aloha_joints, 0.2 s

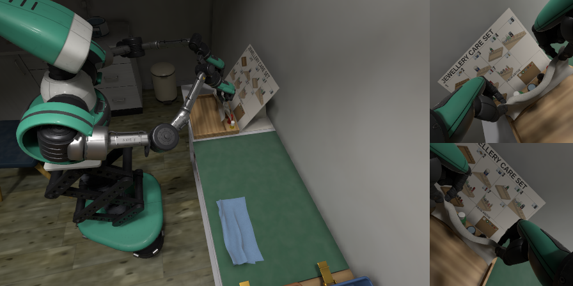R joints 77 -2 -56 66 28 -83 45, 626 89 173, 1 1 -100, 99 13 1, 0, tips 16 39 123, 16 55 124, 7 45 63, -10 43 56, -22 42 51. L joints 73 52 -55 89 60 -69 22, 630 262 175, 2 0 -100, -99 17 -2, 0, tips 14 -38 124, 17 -52 125, 7 -45 63, -11 -43 56, -22 -42 51. Torso joints 241. Base. Camera 355 -725 863, 18 62 -76, 97 -23 5
[1.271, 0.900, -0.956, 1.557, 1.052, -1.205, 0.387, 0.00, 0.014, -0.038, 0.124, 0.017, -0.052, 0.125, 0.007, -0.045, 0.063, -0.011, -0.043, 0.056, -0.022, -0.042, 0.051, 1.336, -0.036, -0.985, 1.158, 0.486, -1.456, 0.789, 0.00, 0.016, 0.039, 0.123, 0.016, 0.055, 0.124, 0.007, 0.045, 0.063, -0.010, 0.043, 0.056, -0.022, 0.042, 0.051, 0.241, 0.000, 0.000, 0.000]

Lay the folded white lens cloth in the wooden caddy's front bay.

[1.228, 0.908, -0.970, 1.562, 1.031, -1.156, 0.396, 0.00, 0.016, -0.051, 0.120, 0.018, -0.042, 0.121, 0.007, -0.045, 0.063, -0.011, -0.043, 0.056, -0.022, -0.042, 0.051, 1.322, -0.010, -1.049, 1.163, 0.506, -1.407, 0.828, 0.00, 0.016, 0.048, 0.120, 0.018, 0.046, 0.121, 0.007, 0.045, 0.063, -0.011, 0.043, 0.056, -0.022, 0.042, 0.051, 0.241, 0.000, 0.000, 0.000]
